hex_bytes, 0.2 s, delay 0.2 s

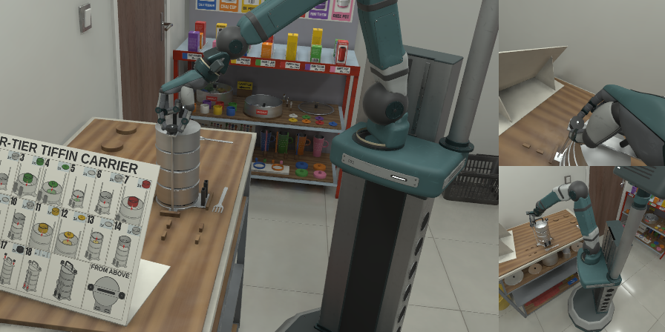R -151 472 1137, -8 94 -34, -98 -1 21, 13, tips 14 27 124, 15 65 125, 6 45 63. Base. Camera 1620, 3 45 90, 100 -6 0

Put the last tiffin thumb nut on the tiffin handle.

800800800800800800CF08008008007FF8107FE8007F2833800800800
